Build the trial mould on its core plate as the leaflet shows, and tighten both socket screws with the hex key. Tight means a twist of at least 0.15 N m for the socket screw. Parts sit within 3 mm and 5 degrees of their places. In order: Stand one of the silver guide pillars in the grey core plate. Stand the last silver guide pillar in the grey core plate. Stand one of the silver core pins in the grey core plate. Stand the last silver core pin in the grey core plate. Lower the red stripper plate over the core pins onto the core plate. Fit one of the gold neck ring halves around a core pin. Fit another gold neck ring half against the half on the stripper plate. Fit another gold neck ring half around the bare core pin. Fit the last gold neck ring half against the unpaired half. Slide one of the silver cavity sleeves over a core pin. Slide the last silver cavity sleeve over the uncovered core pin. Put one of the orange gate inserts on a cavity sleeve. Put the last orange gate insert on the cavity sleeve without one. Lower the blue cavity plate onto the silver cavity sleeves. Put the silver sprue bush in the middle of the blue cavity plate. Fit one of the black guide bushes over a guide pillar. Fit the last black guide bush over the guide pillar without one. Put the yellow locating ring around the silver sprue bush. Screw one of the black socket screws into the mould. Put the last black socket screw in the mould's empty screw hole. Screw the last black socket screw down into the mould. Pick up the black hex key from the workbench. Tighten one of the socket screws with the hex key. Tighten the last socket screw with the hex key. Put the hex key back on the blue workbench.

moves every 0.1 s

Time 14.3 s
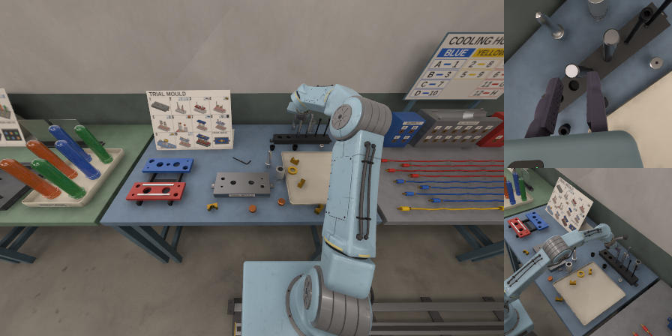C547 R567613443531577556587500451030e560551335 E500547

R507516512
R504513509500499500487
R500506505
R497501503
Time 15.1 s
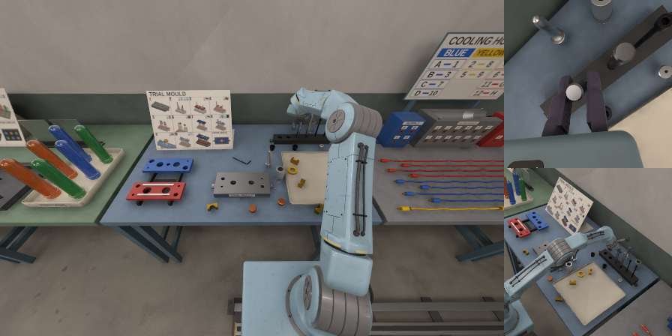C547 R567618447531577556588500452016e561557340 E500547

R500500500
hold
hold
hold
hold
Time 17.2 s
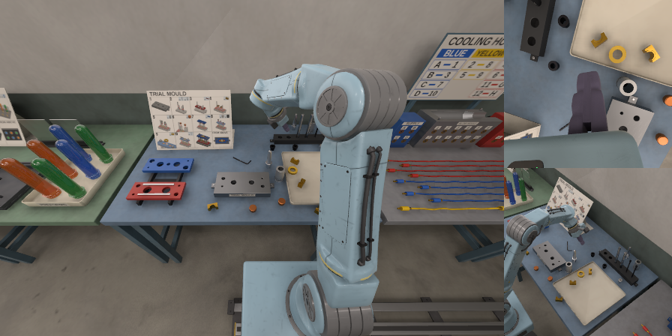C547 R538598402549582530551501414000e541530314 E500547

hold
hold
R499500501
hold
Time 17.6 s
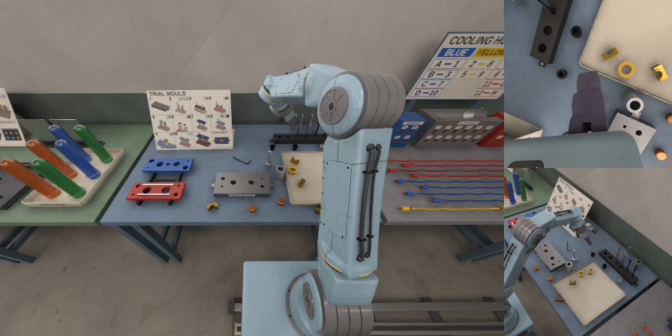C547 R541599405548582531554500416000e541532315 E500547

hold
hold
R505495507500499500530
R510489516501497499500
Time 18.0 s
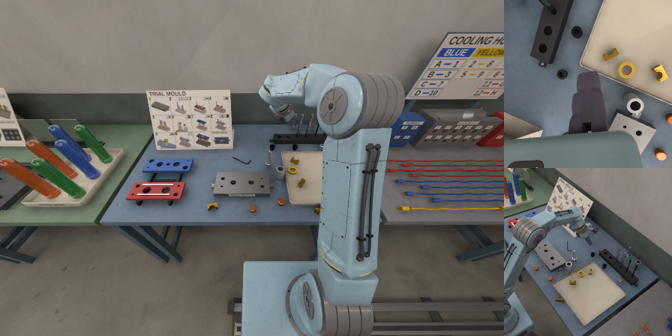C547 R542598406548582531555500416000e542532316 E500547

R518490529502494499500
R525495540502492498500
R529502546502492497500
R529507547502491497500
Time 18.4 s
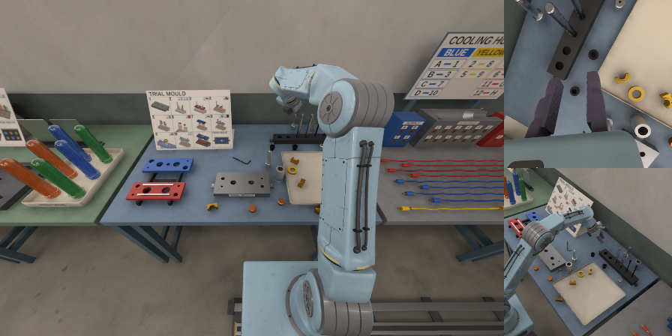C547 R552595422546580538563501422030e545538324 E500547

R528515544503491497500
R525522539503492497500
R517525527502495498500
R509523514501497499500
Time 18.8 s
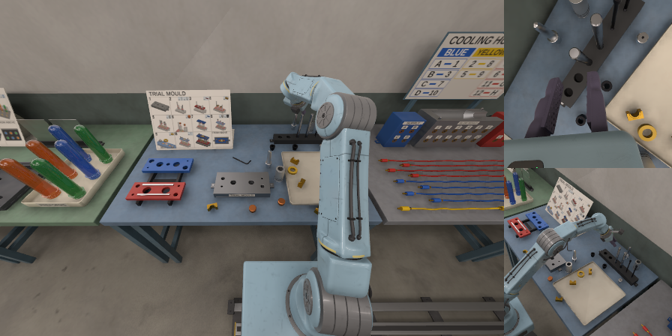C547 R562604438545577545571500429030e550549335 E500547

R503513504
R501505501
hold
hold
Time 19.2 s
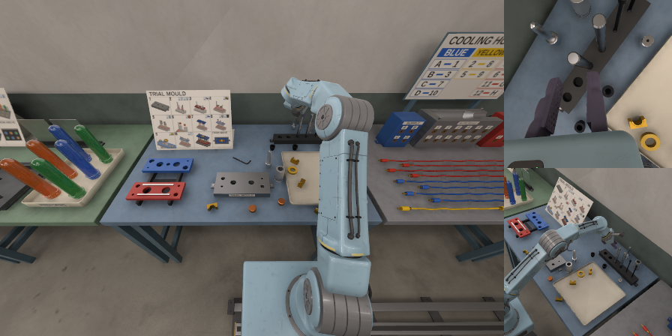C547 R563607439544577546572500430030e551551336 E500547

R504508505
R508516510e506514511
R510520512e507516512
R510518511e505515511
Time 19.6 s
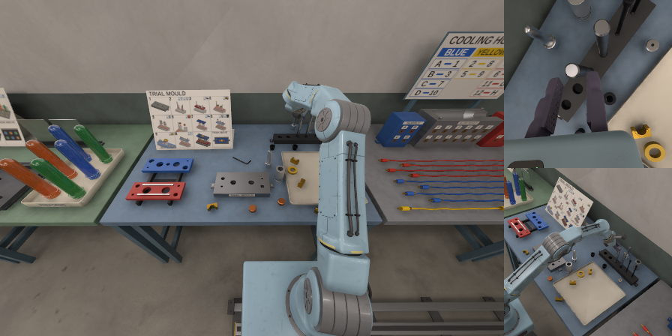C547 R566613442544577546572500430030e553555340 E500547

R508514509e504513509
R506510507500500499487e503510506
R501505505
R497502504
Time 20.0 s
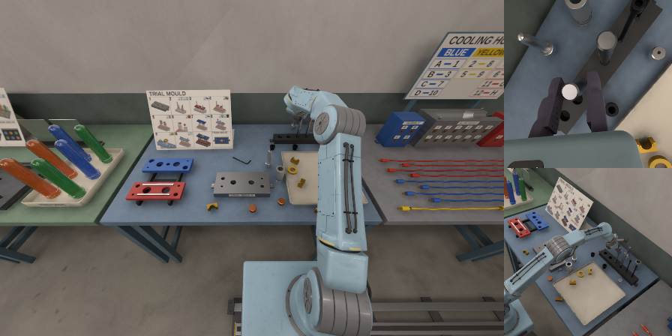C547 R568617446545577546572500430023e554560343 E500547

R497501502
hold
hold
R500499500500500500483
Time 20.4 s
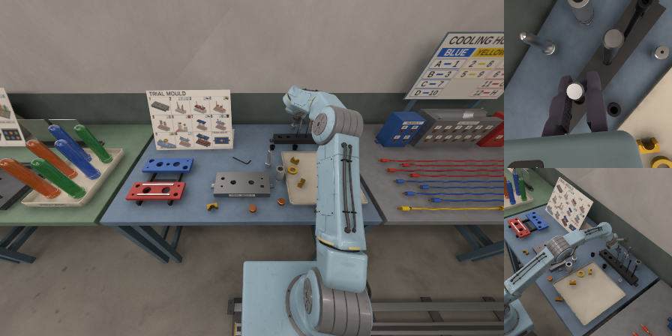C547 R567618446545577546572500430017e553561343 E500547

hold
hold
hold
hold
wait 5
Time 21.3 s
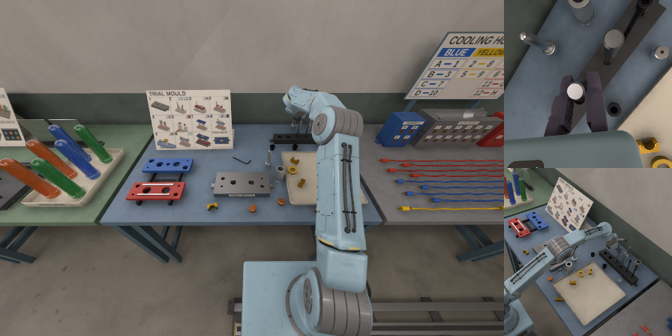C547 R567618446545577546572499430015e553561343 E500547

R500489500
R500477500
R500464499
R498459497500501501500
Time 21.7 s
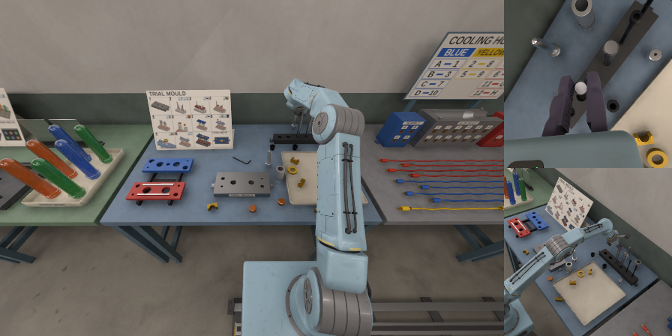C547 R568609446545576546572500430017e553559342 E500547

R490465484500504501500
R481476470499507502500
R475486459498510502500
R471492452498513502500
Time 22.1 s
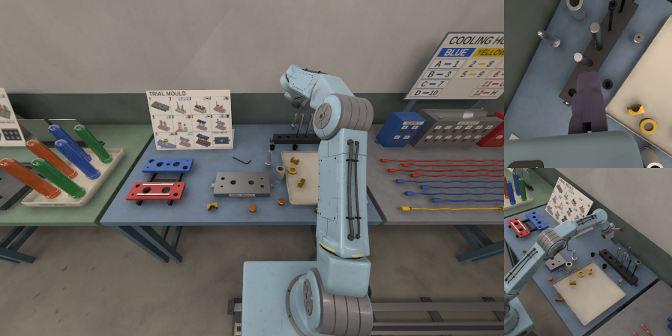C547 R560597435547578541565501424000e548547333 E500547

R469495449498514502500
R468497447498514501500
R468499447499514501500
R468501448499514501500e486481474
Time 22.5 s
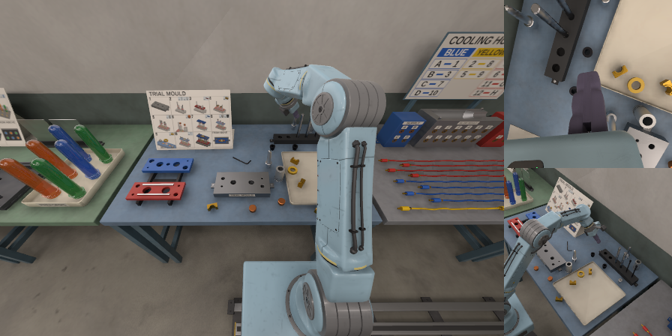C547 R546595413553580530548501412000e540535320 E500547

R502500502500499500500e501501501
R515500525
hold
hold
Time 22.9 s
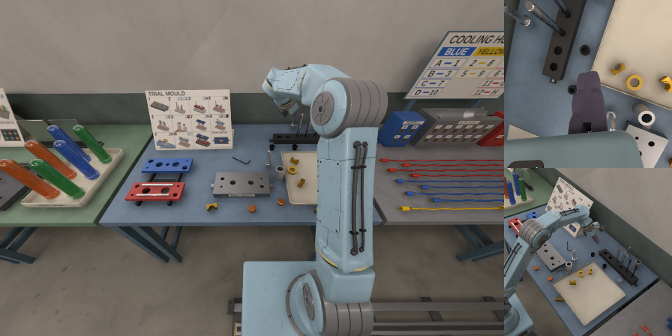C547 R547595413553580530549501413000e540535320 E500547

hold
R507497510500498500530
R512490519500494499500
R521495534500489499500
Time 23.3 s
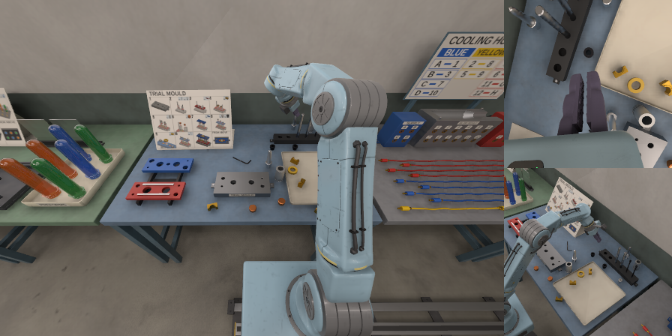C547 R549592417552579532552501415012e541537322 E500547

R527505544501486498500
R529518545502486498500
R525528540502487498500
R518532528501491498500
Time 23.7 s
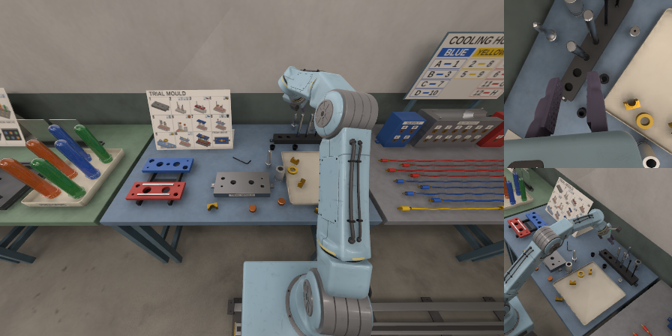C547 R561599435546577543568500427030e548547333 E500547

R509529514501495499500
R502517505
hold
hold
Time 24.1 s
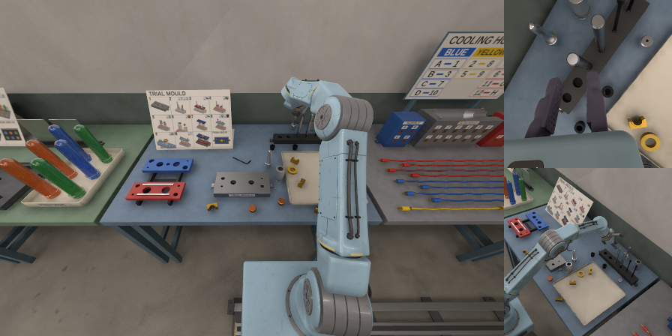C547 R563607439545577546571500430030e550551336 E500547

hold
R504508505
R508515510
R510519512
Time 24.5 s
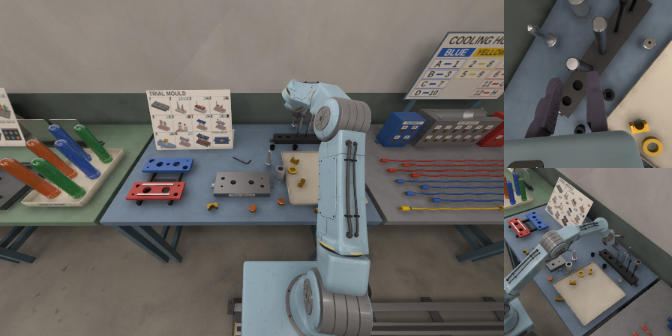C547 R565610441545577546571500430030e551553338 E500547

R510517511500500499500
R508514509
R506511507500500500487
R501505504
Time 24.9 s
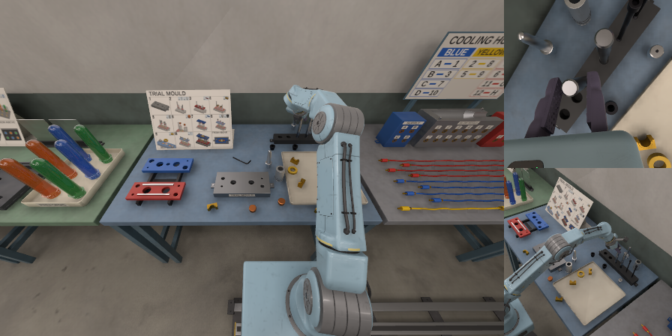C547 R568617445545577546571500430029e552559342 E500547

R497502504
hold
hold
R501500500500500500483
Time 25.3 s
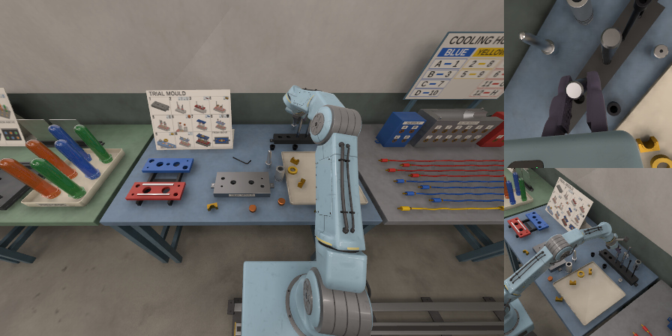C547 R567617446545577546571500430017e552560343 E500547

hold
hold
hold
hold
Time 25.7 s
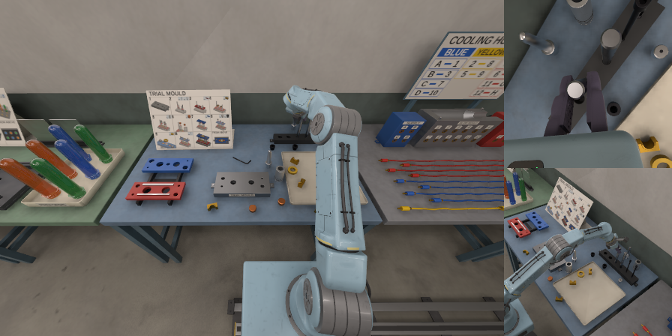C547 R567617446545577546571500430015e552560343 E500547

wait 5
R500499500
R500497500
R500494500
R500492500
R500493500
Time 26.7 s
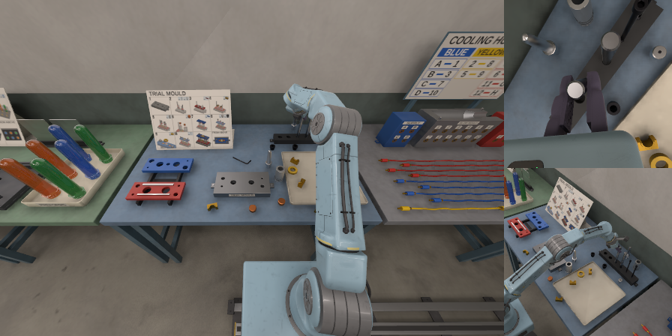C547 R568616446545577546571500430015e552560343 E500547

R500493500
R500493500
R500493500
R500493500
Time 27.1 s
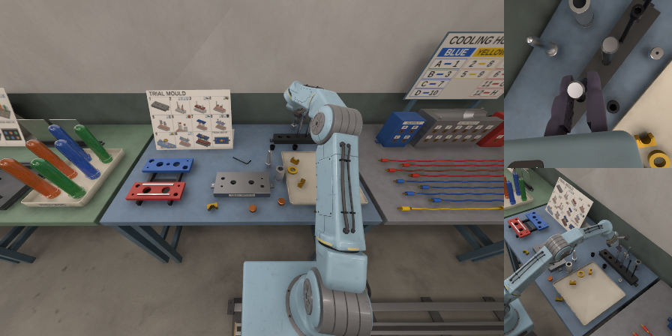C547 R568613446545577546571500430015e552559342 E500547

R499493499
R500494499
R500494500
R500495500
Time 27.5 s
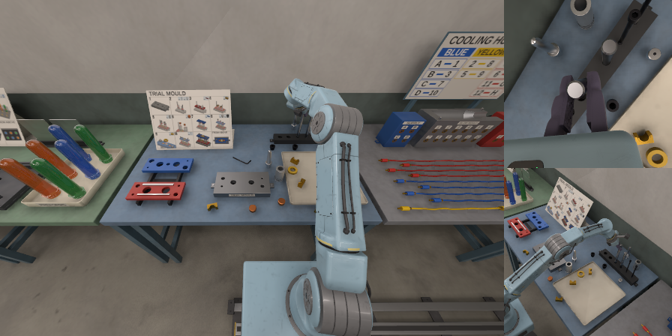C547 R568610446545577546571500430015e551559342 E500547

R499497500
hold
hold
hold
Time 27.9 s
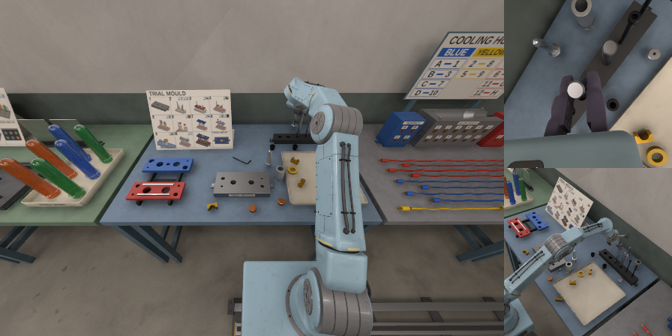C547 R567610446545577546571500430015e551558342 E500547

R498488495
R493477488500502500500
R483472471500507502500
R473477457499511503500e488465472
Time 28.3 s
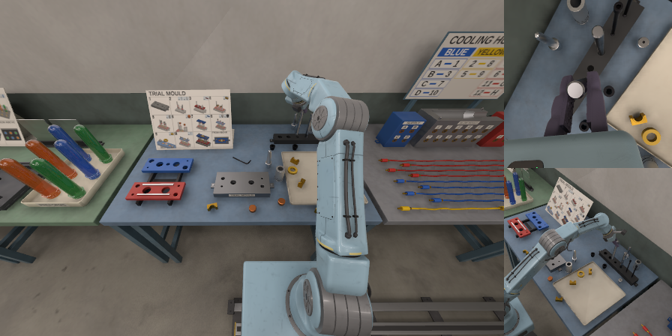C547 R562601437547578542566501425015e549552337 E500547

R468482448498513502500
R467488446498514502500
R465492443498515502500
R466494443499515501500
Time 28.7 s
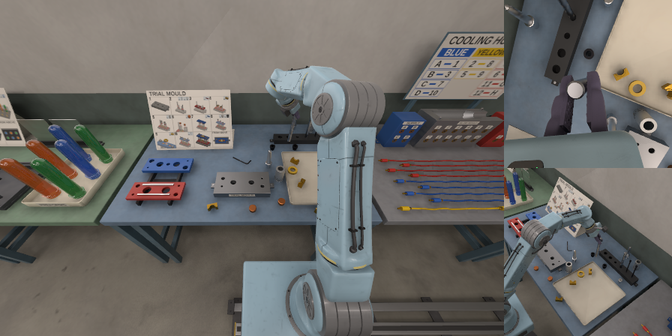C547 R547596414552580530550501413015e541537323 E500547

R466498444499515500500
R466499444499515500500
R465501444499515500500
R465503443500516500500
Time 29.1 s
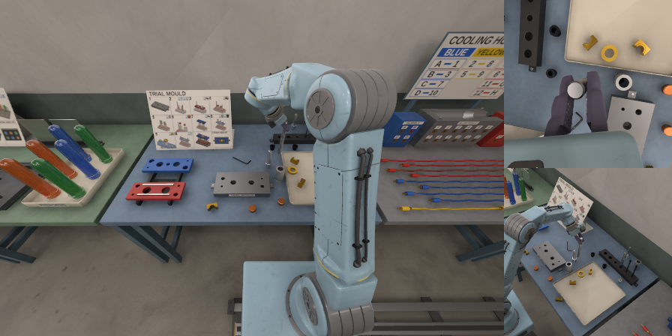C547 R532596389558580518529500404015e534529310 E500547

R466506445500515499500
R466509444500515498500
R466513445500514497500
R468517448500514497500
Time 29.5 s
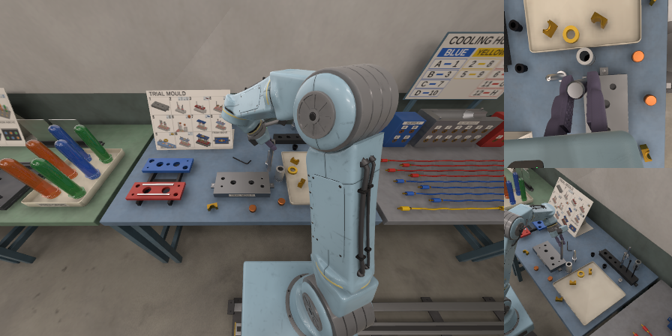C547 R518601366563578506509500400015e527525302 E500547

R476520462500510498500
R484522475500507499500e494503505
R492515487
hold
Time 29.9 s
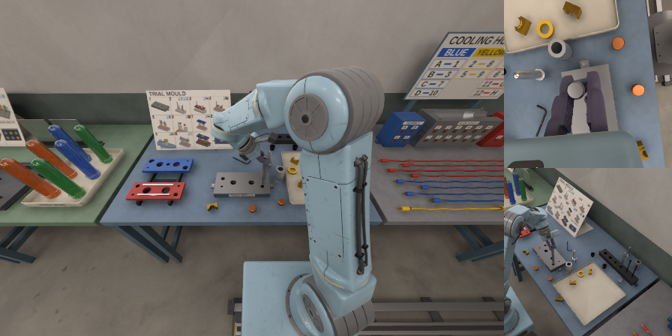C547 R512608356564577500500500400015e524526302 E500547

hold
hold
hold
R499502500
R499504500
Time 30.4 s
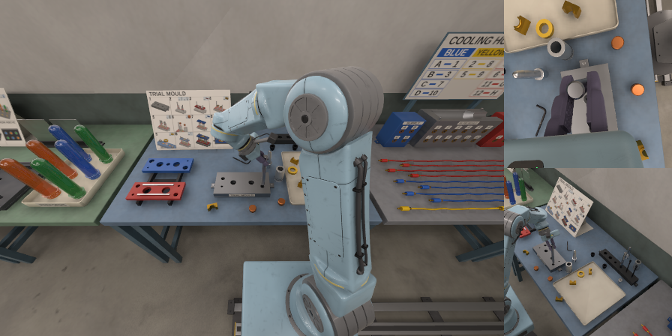C547 R512608356564577500500500400015e524526302 E500547

R499505500500500499500
R499505500
R499505500
R500505500
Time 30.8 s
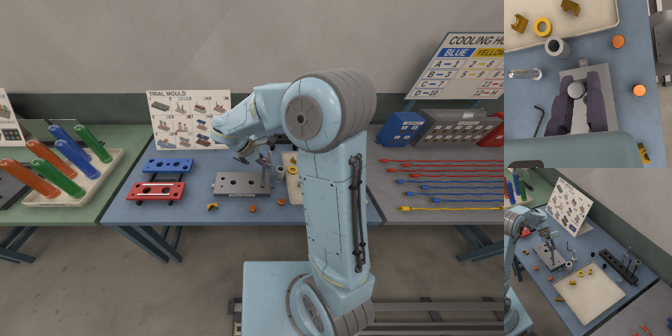C547 R512611356565576500500500400015e523527304 E500547

R500505500
R500505500499501500500
R499505500
R500505500500500500500
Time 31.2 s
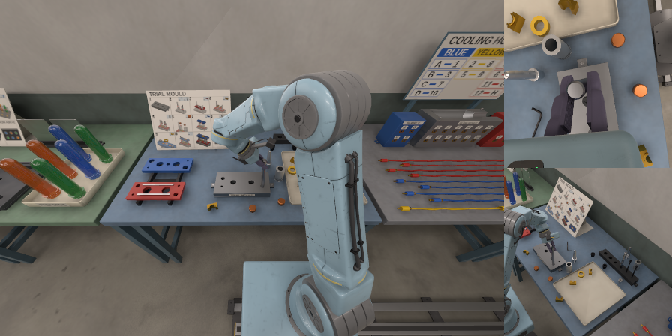C547 R512613356565576499499499400015e523528305 E500547

R500505500
R500505500
R499505500
R500505500
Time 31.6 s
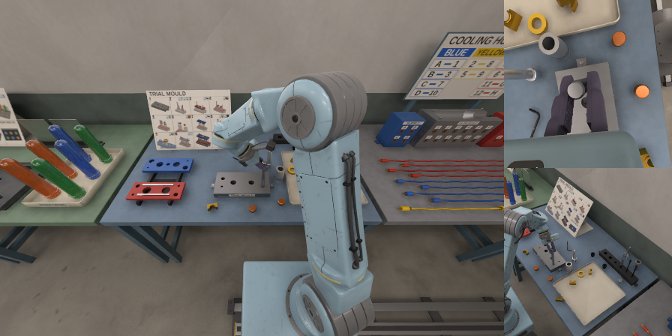C547 R512616356565576499499500400015e522529306 E500547

R500505500
R500504500
hold
hold
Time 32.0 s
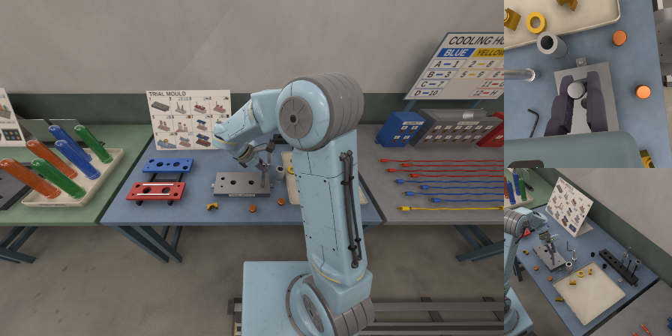C547 R512617356565576499499500400015e522529307 E500547

R500500500
hold
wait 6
R500499500500500500514
R500500500500500500509
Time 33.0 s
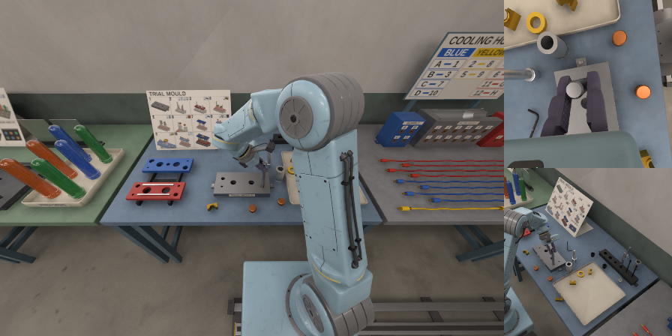C547 R512617356565576499499500400023e522529307 E500547

hold
hold
hold
R500500499
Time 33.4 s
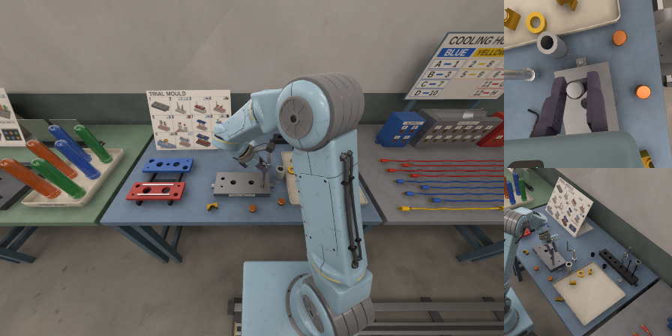C547 R512617356565576499499500400025e522529307 E500547

R500500498
R499490497
R499475498
R500462499
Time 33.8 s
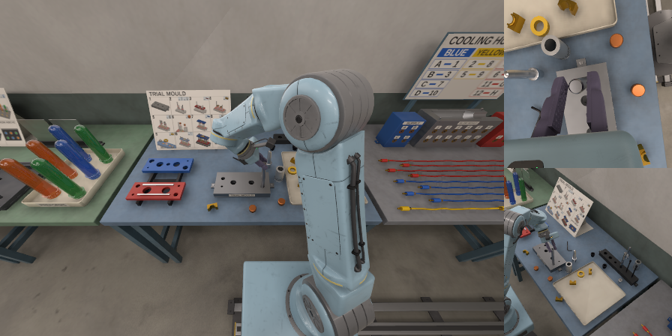C547 R511610356565576499499500400025e523528304 E500547

R501457500
R506461507500498500500
R514473518499496501506
R524483532499492502500
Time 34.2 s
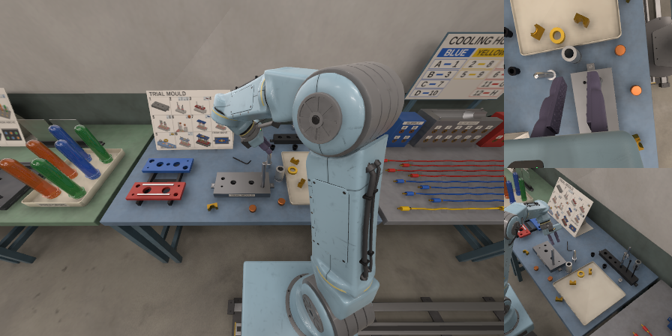C547 R516595361564577502504499400030e526524298 E500547

R531491542500489502500
R535496547500487502500
R537498549500486502500
R538499550500486502500
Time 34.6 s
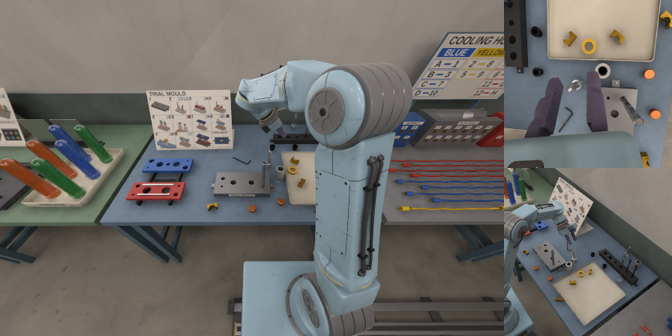C547 R531593381560579513523499403031e532525303 E500547

R538501550500486501500
R537502550500486501500
R537502550501486501500
R537504549502486500500
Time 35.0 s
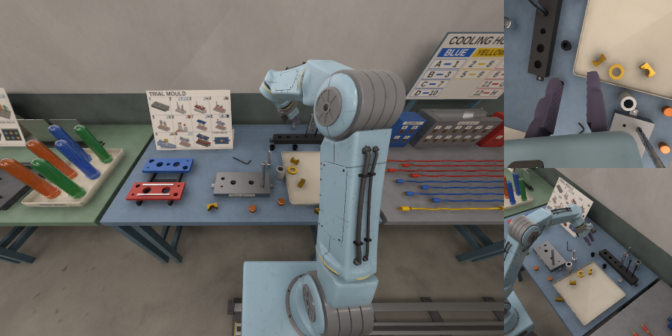C547 R548594403555580525543499410031e538530312 E500547

R537506550502485499500
R536507550501486499500
R537508551501486499500
R537511549502486499500
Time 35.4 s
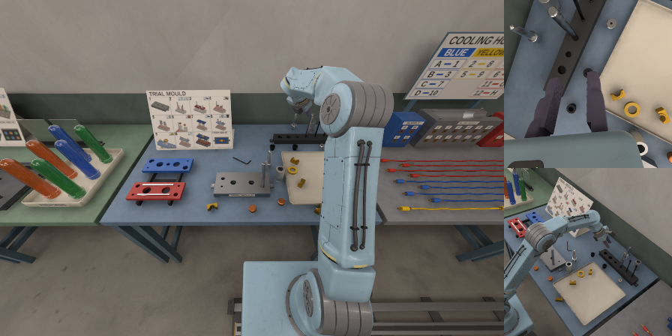C547 R564597424549579537560500420031e547538324 E500547

R535514547503486498500e526528528
R528518539502489498500
R520522527501493499500
R510516514501496499500
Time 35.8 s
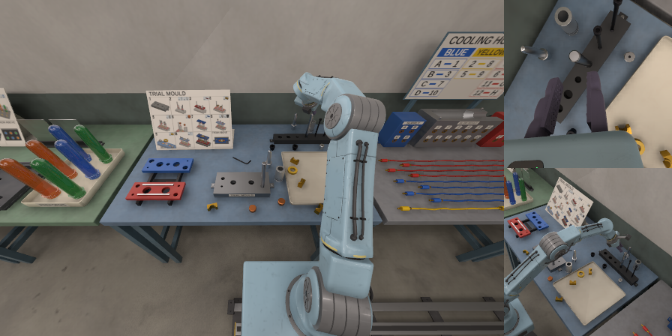C547 R575604439545577545571499429031e555549334 E500547

R504508506
R499502501501499500500
hold
hold
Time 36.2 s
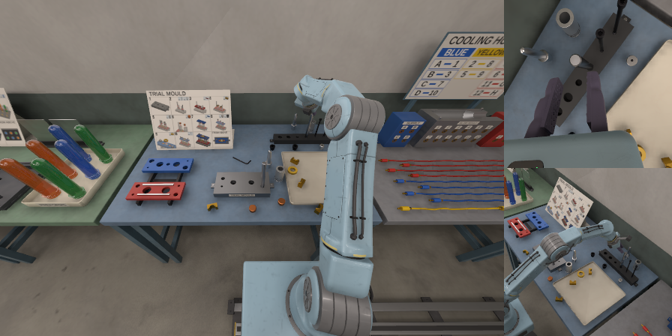C547 R575605439545576546572500430031e556550335 E500547

R501502501
R503510504
R506519508
R509523511
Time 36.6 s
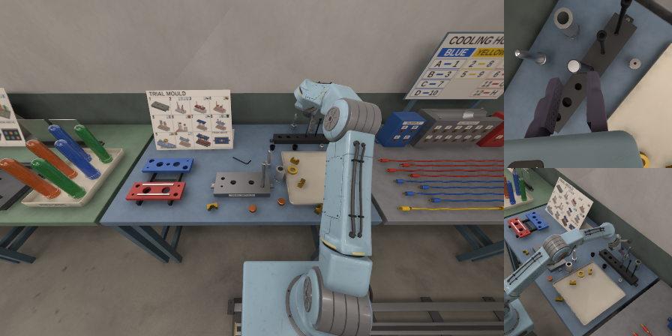C547 R577611442545577546572500430031e557553337 E500547

R510521512500500501500
R509516510
R507512507500500500487
R502505505
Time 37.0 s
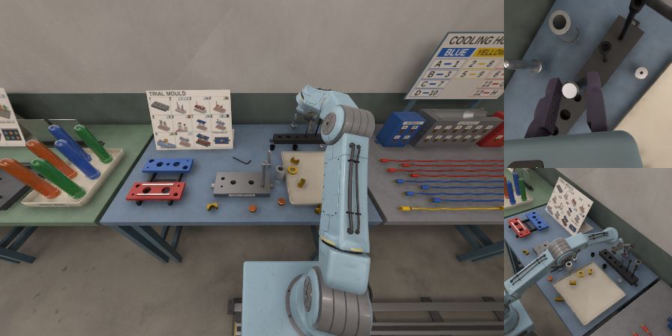C547 R581617445545577546571500430029e559560342 E500547

R498501504
R497500503
hold
hold
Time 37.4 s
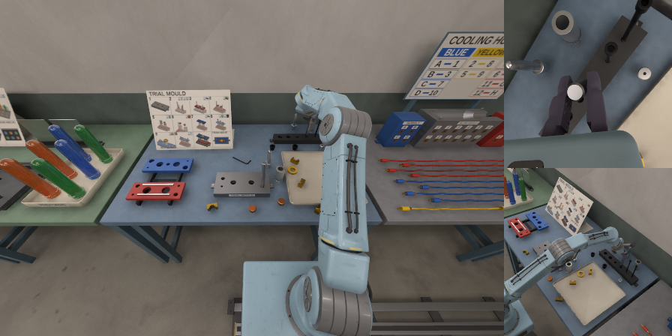C547 R580617447545577546572500430018e558561343 E500547

R500500500500500500483
hold
hold
hold
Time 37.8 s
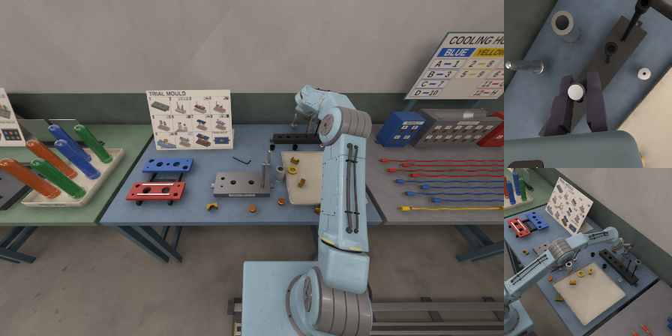C547 R580617447545577546572500430015e558561343 E500547

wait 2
R500499500
R500496500
R500494499
R500493499
